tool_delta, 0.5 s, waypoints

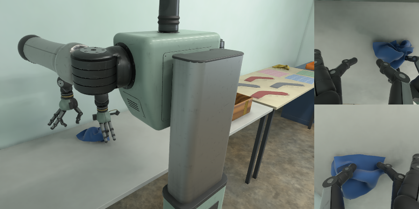R -297 658 1060, -1 100 1, 51 1 -86, 49, tips 0 -34 145, 23 102 129, 0 33 147, -23 101 131. L -461 565 1012, -2 100 -2, 80 3 59, 46, tips 0 33 145, 23 -102 129, 0 -30 146, -23 -99 133. Base. Camera 684, 1 41 91, 100 -2 0

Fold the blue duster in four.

R500500508500500500499t500500500i500500500m500500500r500502498 L500500500500500500499t500500501i500500500m500500500r500496496 B500500500
